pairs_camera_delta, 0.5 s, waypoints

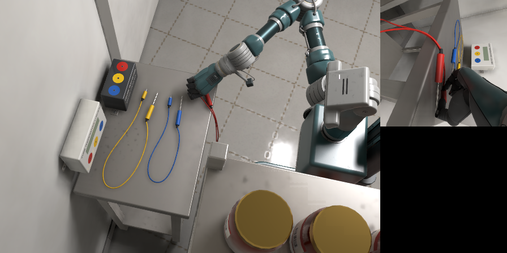R 9 -143 1393, -57 -1 82, -54 76 -36, 12, tips 17 28 106, 17 66 108, 6 43 74, -10 40 66, -22 39 59. Base. Camera 1211, 3 -41 -91

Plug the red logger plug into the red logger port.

position x=+0 y=+1 z=+1 rotation rx=+0.0 ry=+0.1 rz=-0.1 grip=-9 thumb thumb_x=+1 thumb_y=+5 thumb_z=+0 index index_x=+1 index_y=-8 index_z=+0 middle middle_x=+0 middle_y=+0 middle_z=+0 ring ring_x=+0 ring_y=+0 ring_z=+0 little little_x=+0 little_y=+0 little_z=+0 | base forward=+0 left=+0 turn_left=+0.0
